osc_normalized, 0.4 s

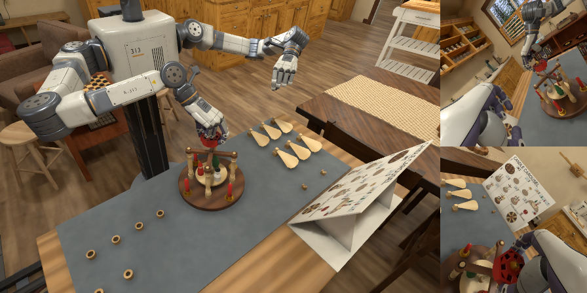R 537 -6 242, 1 2 -100, 87 49 1, 53, tips 15 11 124, 23 79 125, 7 79 125, -10 42 56, -22 42 51. L 517 295 290, 19 -36 -91, -43 81 -41, 18, tips 17 -24 107, 17 -70 108, 7 -44 74, -10 -40 66, -21 -39 59. Base. Camera 1019 -356 746, -57 46 -68, 61 79 2

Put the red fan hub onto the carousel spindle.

[0.000, 0.000, 0.000, 0.000, 0.000, 0.000, 0.19, 0.000, 0.000, 0.000, 0.000, 0.000, 0.000, 0.000, 0.000, 0.000, 0.000, 0.000, 0.000, 0.000, 0.000, 0.000, 0.000, 0.000, 0.000, 0.000, 0.000, 0.000, 0.01, 0.007, 0.153, 0.111, -0.009, -0.174, 0.114, 0.000, 0.000, 0.000, 0.000, 0.000, 0.000, 0.000, 0.000, 0.000, 0.000, 0.000, 0.000]
